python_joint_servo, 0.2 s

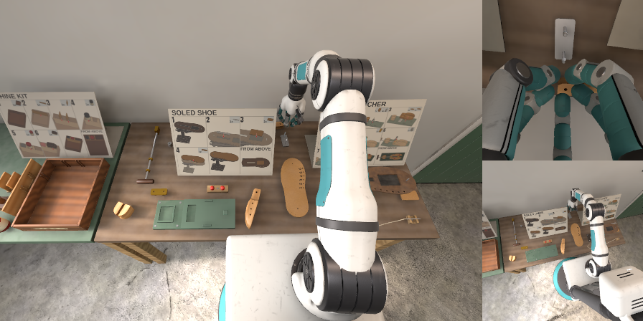R joints 4 58 72 0 51 -46, 716 -49 127, -1 0 -100, 74 67 -1, 19, tips 0 -18 146, 16 -5 146, 11 14 147, -11 14 146, -16 -5 146. Torso joints 745. Base. Camera 14 185 917, 54 -1 -84, -3 -100 0
arm.servo_j([0.074, 1.009, 1.249, -0.005, 0.887, -0.809])
arm.gripper.move(0.019)
arm.move_thumb(0.000, -0.018, 0.146)
arm.move_index(0.016, -0.005, 0.146)
arm.move_middle(0.011, 0.014, 0.147)
arm.move_ring(-0.011, 0.014, 0.146)
arm.move_little(-0.016, -0.005, 0.146)
torso.move(0.745)
base.move(0.000, 0.000, 0.000)

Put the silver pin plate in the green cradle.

arm.servo_j([0.070, 1.050, 1.225, -0.006, 0.862, -0.769])
arm.gripper.move(0.020)
arm.move_index(0.017, -0.005, 0.146)
arm.move_middle(0.011, 0.015, 0.146)
arm.move_little(-0.017, -0.005, 0.146)
